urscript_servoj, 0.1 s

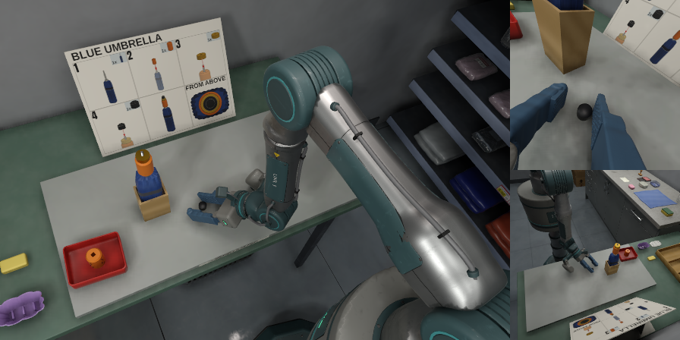R joints 11 78 112 153 62 -5, 592 -12 40, 76 25 -60, 31 -95 -1, 43. Torso joints 398. Base. Camera 219 310 1015, 30 -43 -85, -69 -71 12
servoj([0.1977, 1.3673, 1.9521, 2.6785, 1.0836, -0.0902])
rq_move(135)
set_torso([0.398])
set_base([0.000, 0.000, 0.0000])

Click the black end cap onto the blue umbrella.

servoj([0.1977, 1.3683, 1.9540, 2.6789, 1.0848, -0.0910])
rq_move(248)
set_base([0.000, 0.000, 0.0001])
